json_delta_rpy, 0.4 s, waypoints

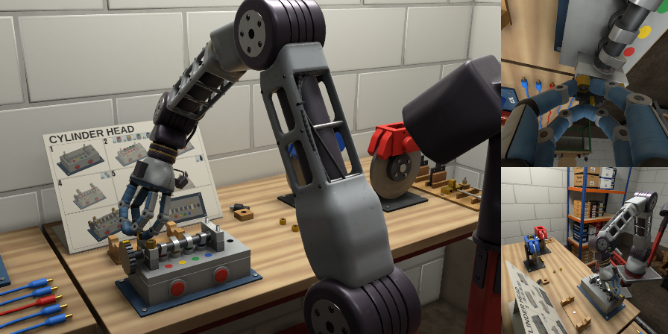R 666 -371 139, 36 34 -87, -70 72 -1, 10, tips 18 -14 146, 18 12 145, -18 3 146, -18 -6 145. Base. Camera 550 650 591, -11 -95 -30, -99 12 -1

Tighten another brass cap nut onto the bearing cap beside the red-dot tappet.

{"arm": {"position": {"x": 0.7, "y": -0.3, "z": -0.1}, "rotation": {"roll": -0.4, "pitch": 0.1, "yaw": -10.4}, "grip": 0.00, "thumb": {"thumb_x": 0.2, "thumb_y": 31.8, "thumb_z": -19.9}, "index": {"index_x": 1.0, "index_y": -43.1, "index_z": -30.0}, "middle": {"middle_x": 0.0, "middle_y": -42.9, "middle_z": -37.3}, "ring": {"ring_x": 0.0, "ring_y": 41.3, "ring_z": -34.7}}, "base": {"forward": 0.3, "left": 0.2, "turn_left": 0.0}}
